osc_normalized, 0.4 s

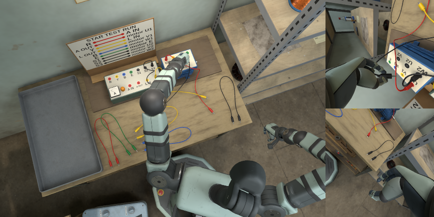R 383 -256 971, -29 -16 -94, 81 49 -33, 17, tips 13 19 104, 12 60 105, 6 36 62, -8 34 55. L 631 282 1072, 43 50 -75, -63 76 14, 0, tips 13 -32 104, 21 -49 106, 5 -38 52, -9 -36 46. Base. Camera 79 207 2268, 23 6 -97, 26 -97 0

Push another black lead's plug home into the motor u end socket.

[0.000, 0.000, 0.000, 0.000, 0.000, 0.000, 0.58, 0.000, 0.000, 0.000, 0.000, 0.000, 0.000, 0.000, 0.000, 0.000, 0.000, 0.000, 0.000, 0.007, -0.005, -0.253, -0.070, -0.204, 0.192, 1.00, 0.003, 0.035, 0.013, -0.003, -0.036, 0.017, 0.000, 0.000, 0.000, 0.000, 0.000, 0.000, 0.000, 0.000, 0.000]
